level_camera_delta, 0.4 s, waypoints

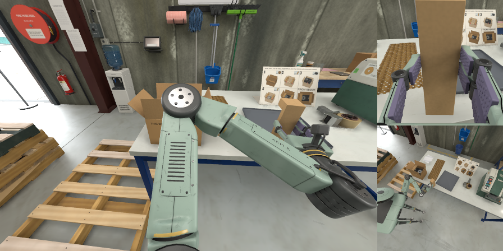R 348 255 362, 25 2 97, 97 0 -25, 53. Base. Head -12 35. Camera 455, 0 57 82, 100 0 0

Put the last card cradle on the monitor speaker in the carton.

R432384548462499504486 B500500500 E500500
